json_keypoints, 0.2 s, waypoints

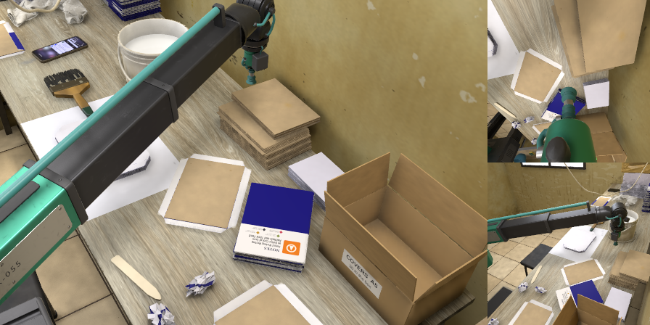R 419 -834 976, 0 0 -100, 0 -100 0, 40. Camera -472 -198 1709, 61 -42 -67, -55 -84 3
{"arm": {"points": [418.9, -833.9, 1096.5, 418.7, -803.6, 976.6, 418.7, -863.6, 976.4]}}

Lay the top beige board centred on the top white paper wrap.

{"arm": {"points": [439.3, -878.5, 1074.3, 439.3, -848.5, 954.4, 439.3, -908.5, 954.3]}}
